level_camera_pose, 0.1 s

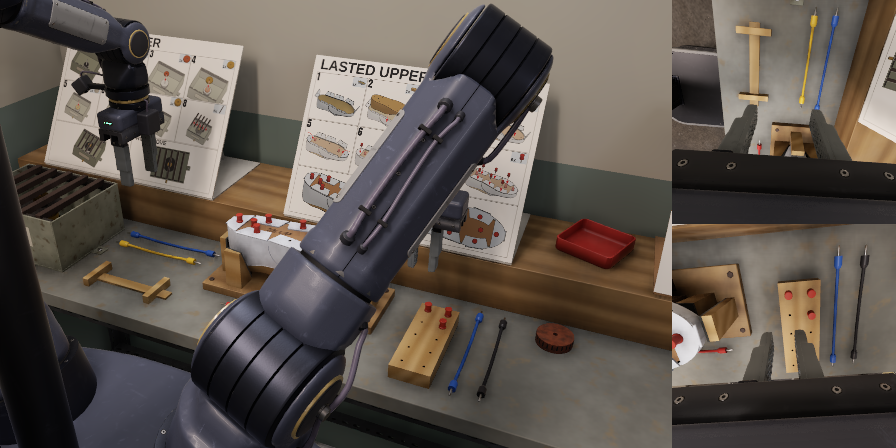R 139 555 887, 0 100 1, 92 0 -39, 22. L -334 489 1063, 0 100 0, 40 0 92, 54. Base. Camera 689, 0 49 87, 100 -1 0
R535639472500600501592500461022 L416622516500600500540500592054 B500500500

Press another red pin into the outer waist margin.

R542648467500600500592500460022
